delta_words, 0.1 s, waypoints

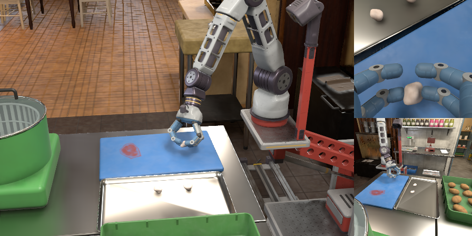R 15 809 1446, -24 81 -54, -92 0 40, 14, tips 18 -20 129, 18 11 128, -18 18 131, -18 -18 130. Camera 1776, 0 43 90, 100 1 0

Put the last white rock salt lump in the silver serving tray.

R right 20 up 10 near 100 tipnear 1 ccw 3t500499501i500501500m500493497r500506498
